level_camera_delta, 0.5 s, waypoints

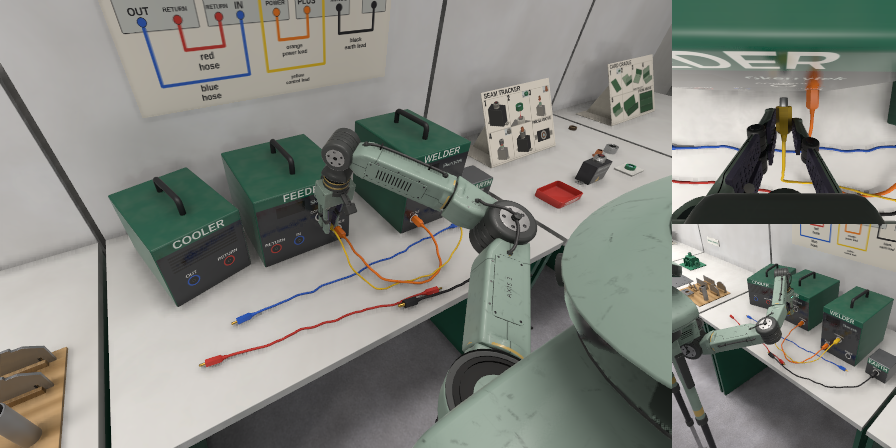R -18 566 698, -12 97 20, 87 0 50, 19. Base. Camera 1552, 0 63 77, 100 0 0

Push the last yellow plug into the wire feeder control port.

R493501512500500500481 B500500500
